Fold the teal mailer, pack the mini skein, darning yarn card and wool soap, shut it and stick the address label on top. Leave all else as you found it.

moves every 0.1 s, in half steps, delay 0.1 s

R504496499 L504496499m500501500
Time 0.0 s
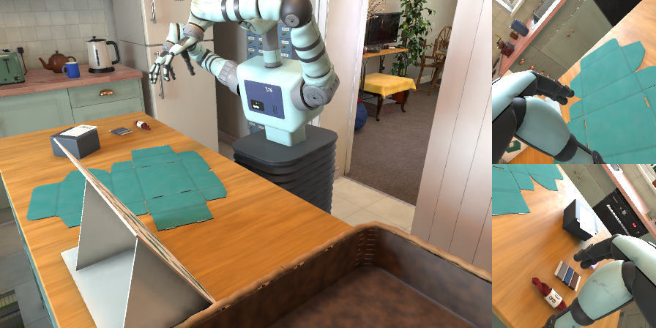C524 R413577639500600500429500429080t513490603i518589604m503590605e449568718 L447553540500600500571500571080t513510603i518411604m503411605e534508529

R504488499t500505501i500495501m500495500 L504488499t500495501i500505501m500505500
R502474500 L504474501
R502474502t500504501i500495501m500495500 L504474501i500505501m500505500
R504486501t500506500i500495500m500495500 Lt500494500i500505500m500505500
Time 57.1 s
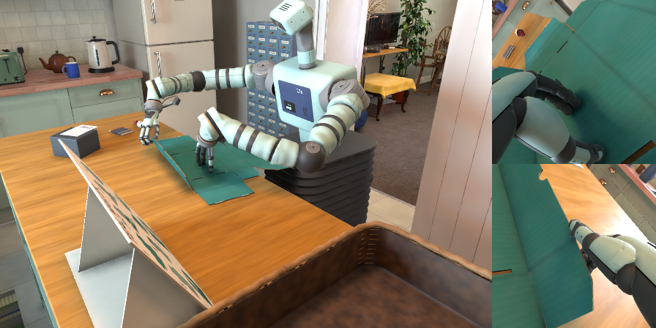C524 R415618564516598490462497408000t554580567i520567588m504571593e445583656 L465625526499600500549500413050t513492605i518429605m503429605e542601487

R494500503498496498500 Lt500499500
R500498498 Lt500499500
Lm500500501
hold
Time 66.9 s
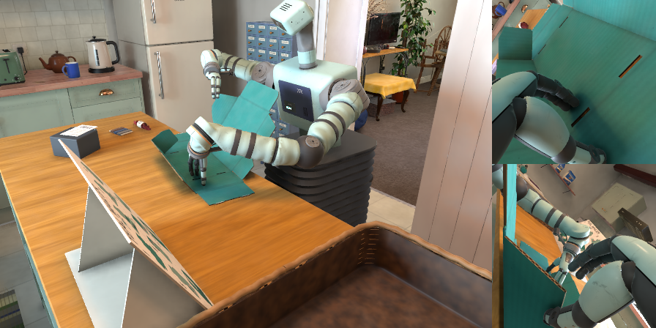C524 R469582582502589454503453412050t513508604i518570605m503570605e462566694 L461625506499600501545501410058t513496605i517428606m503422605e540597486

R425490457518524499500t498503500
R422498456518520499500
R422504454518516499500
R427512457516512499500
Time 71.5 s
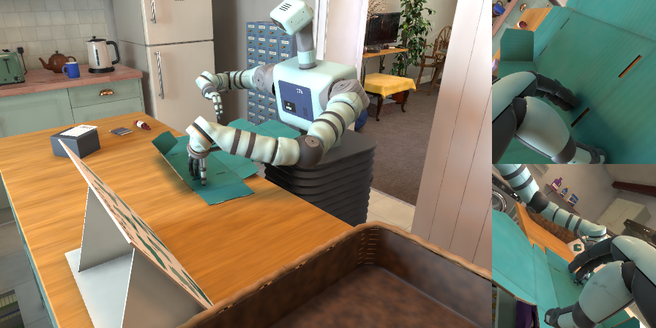C524 R471605597523582448507445417049t513508604i518570605m503570605e477594707 L461625506500600500544500410059t513496605i517426606m503422605e540597486

R467574486511528482500e493500495
R475562476509522484500
R485530454506512491500
R486498436506500497500
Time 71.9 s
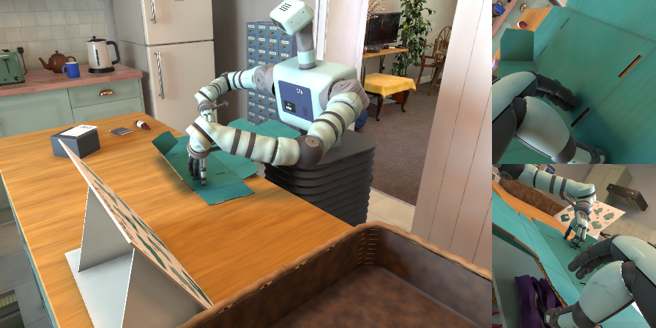C524 R465621593525582449484452414049t513508604i518570605m503570605e476594706 L461625506500600500544500410059t513496605i517426606m503422605e540597486

R466472437506492501500
R444456443506488501500
R442456442508482499500
R454464438512476498500
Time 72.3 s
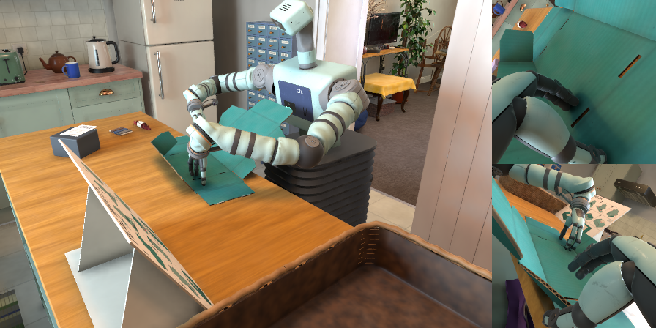C524 R456615580529584455490456411051t513506604i518570605m503570605e463595693 L461625506500600500545500410059t513496605i517426606m503422605e540597486

R477474433514472497500t499502500
R501484433514470497500
R533490439510472500500t499503500
R561496446508476499500
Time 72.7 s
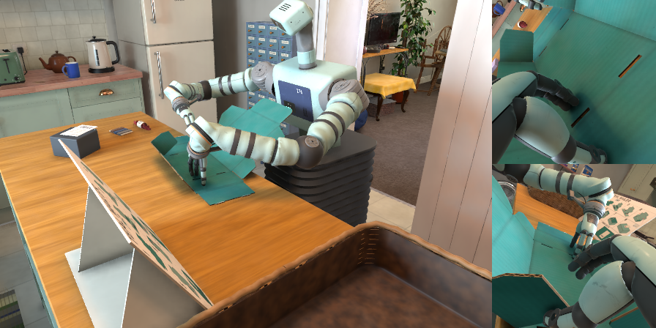C524 R453611567539587471509465407051t513507604i518570605m503570605e451596671 L461625506500600500544500410059t513496605i517426606m503422605e540597486

R567508455508480499500t500503501
R560522462506482499500
R546534465504484497500t501503501
R533536469504486497500
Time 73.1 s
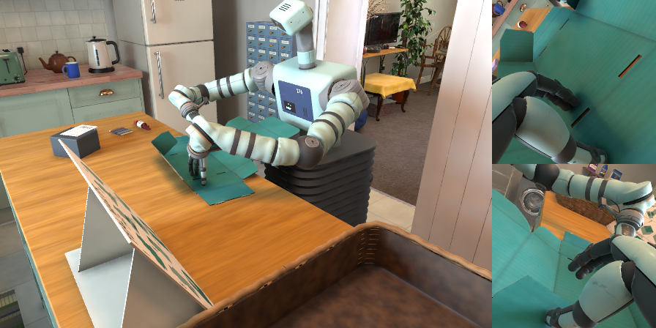C524 R467614558544588482523470408049t512508605i518570605m503570605e448598658 L461625506500600500544500410059t513496605i517426606m503422605e540597486

R515504501502498500500t501502500
R498466535496512503500
R490448553492518501500
R491446559494518501500t501499499
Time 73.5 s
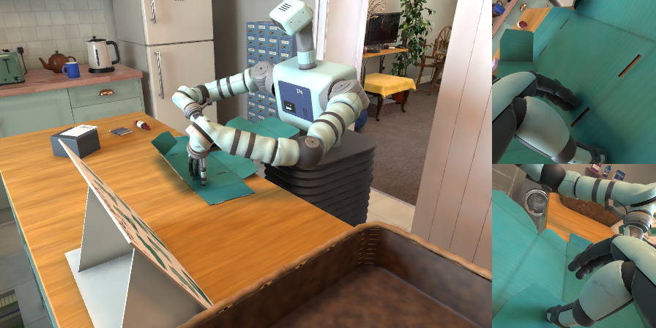C524 R469613560543588481522469407047t512511605i518570605m503570605e448598658 L461625506500600500544500410059t513496605i517426606m503422605e540596486

R507456560496516501500t500498499
R521470559496514501500
R524480550496510501500t500498500
R519486537498506500500
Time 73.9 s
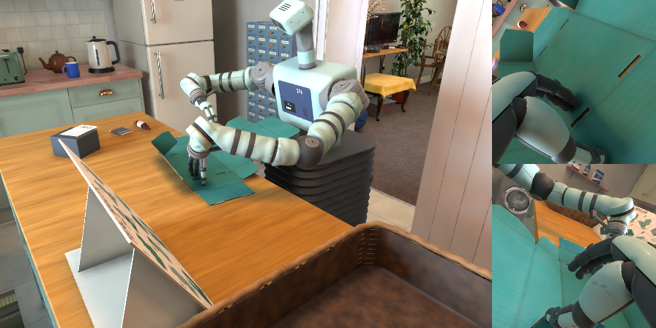C524 R470604573539588472511465407049t513509604i518570605m503570605e452591676 L461625506500600500545500410059t513496605i517426606m503422605e540597486

R512492518
hold
hold
hold
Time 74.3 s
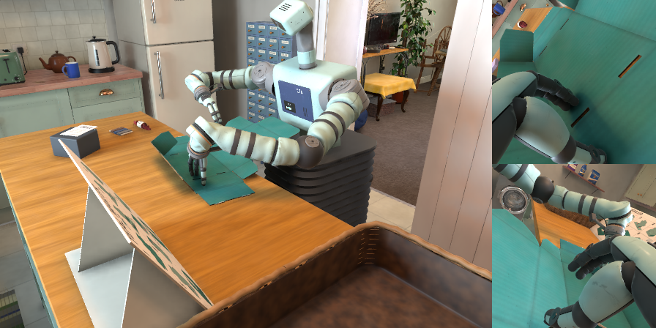C524 R472603577538588471509465407050t513508604i518570605m503570605e454589682 L461625506500600500545500410060t513496605i517426606m503422605e540597486

hold
L502498498
hold
hold
hold
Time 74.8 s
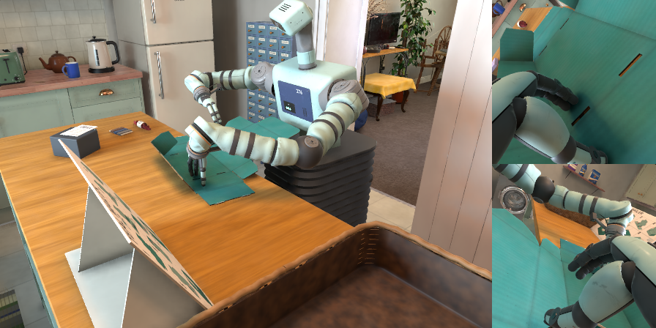C524 R472604577539587471509465407050t513508604i518570605m503570605e454589682 L461625505500600500544500410063t513498605i518423606m504422605e540596486

hold
R486496482504492509500t500504500i500496500m500496500
R471494463510486519500t500510500i500490500m500491500 L502496502t500502500i500499500m500499501
R462492452513482524500t500512500i500488500m500488500 L506482501t500503500i500498500m500498501
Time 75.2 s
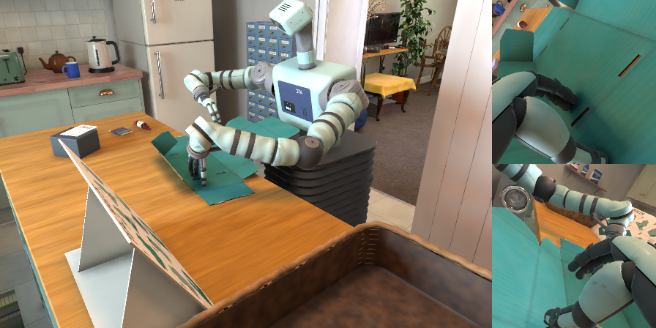C524 R471603576537589473513466407049t513508604i518570605m503570605e453589679 L461625505500600500544500410063t513498605i518423606m503422605e540596486

R458490449513480526500t500511500i500489500m500489500 L513462504i500497500m500498500
R460490449511480526500t500504500i500497500m500499500 L517434505
R462490448512482528500t501516496i500490497m500495498 L517414505
R460492451513482528500t500502500i500498500m500498500 L515416501m500499500
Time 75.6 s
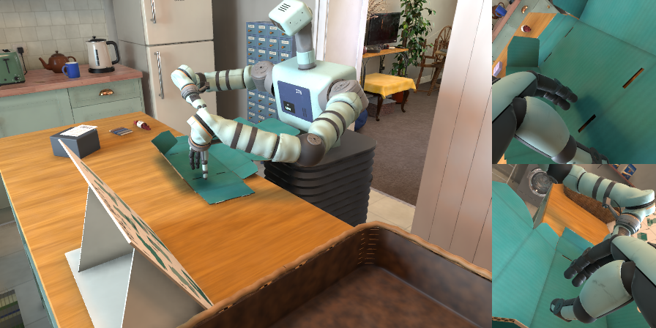C524 R461602565523596486532479407025t513520605i518558605m503558605e446585661 L463617506500600500544500410069t512501605i518420606m503420605e541592484

R460496453513480528500t500506499i500495499m500497500 L509430494500498500500
R465508456511482524500t502516494i500488496m500493498 L501456485504488497500
R474524462508486519500t500501500i500499500m500499500 L494478481507476497500
R485550474504492511500t501511497i500494499m500496499 L492490477507468497500
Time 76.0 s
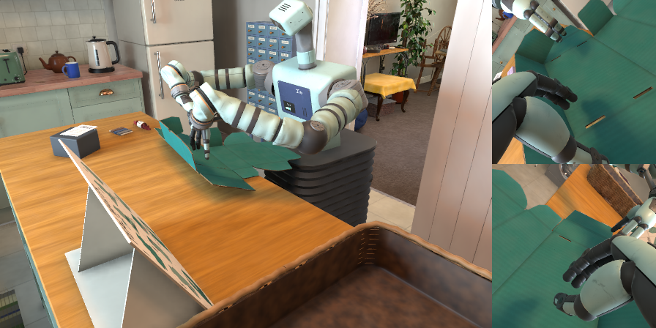C524 R452602554505600498548496412012t513528603i518551604m503555604e444580644 L465602505500600501548501412069t512502605i518420606m503419605e541584482

R493574485t499488504i500509503m500503502 L491496475507466497500
R499576492 L489502474507466497500
R501566494 L488504472507466497500
R502548498 L488506470508466499500
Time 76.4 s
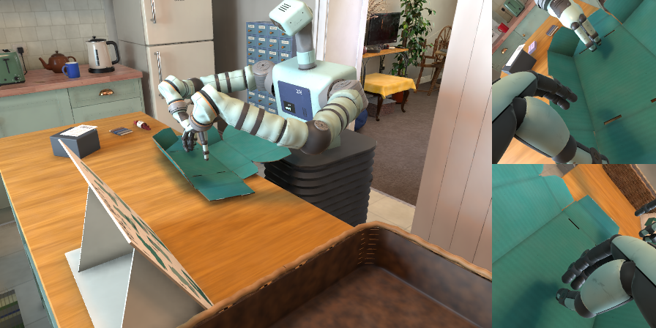C524 R449617550501600500551500414013t513528604i518553605m503554605e445588639 L462602499502600507568504427069t512502605i518420606m503419605e543583481

R502530500 L486506468508466499500
R502522502 L486506468507466497500
R502520502 L486508468507466497500
R500518502 L486508468507466497500
